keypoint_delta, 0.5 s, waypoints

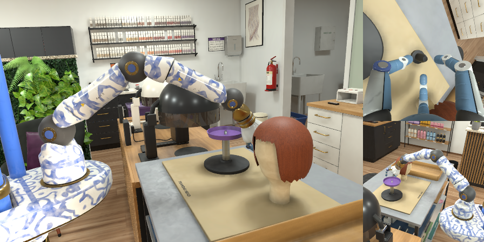R 289 342 858, 54 83 16, 62 -27 -73, 51, tips 0 -34 147, 29 17 147, -29 16 147. Base. Camera 433, -1 23 97, 100 6 0

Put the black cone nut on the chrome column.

R518542504498501502504498496t500500500i500500500m500500500 B500500500
